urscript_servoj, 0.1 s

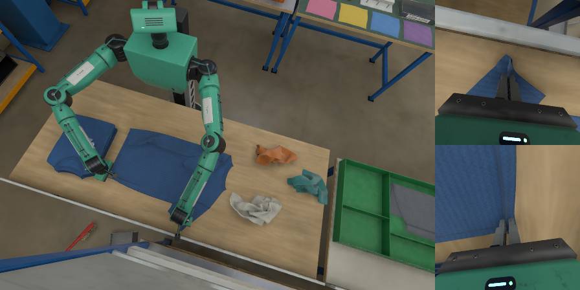R joints 87 24 -106 76 91 -72 -38, 684 -133 815, 1 0 -100, 100 -1 1, 6. L joints 88 25 -117 39 110 -67 12, 810 347 815, 8 0 -100, 0 -100 0, 3. Torso joints 601. Base. Camera 846 459 2123, -38 -4 -93, -28 96 8
servoj([1.5196, 0.4255, -1.8546, 1.3207, 1.5886, -1.2504, -0.6636]) # right
rq_move(241) # right
servoj([1.5347, 0.4278, -2.0472, 0.6861, 1.9243, -1.1608, 0.2147]) # left
rq_move(247) # left
set_torso([0.601])
set_base([0.000, 0.000, 0.0000])

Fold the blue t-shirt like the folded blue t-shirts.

servoj([1.5152, 0.4262, -1.8570, 1.3213, 1.5887, -1.2498, -0.6633]) # right
rq_move(238) # right
servoj([1.5295, 0.4259, -2.0466, 0.6813, 1.9259, -1.1587, 0.2135]) # left
rq_move(253) # left
set_base([0.000, 0.000, -0.0001])
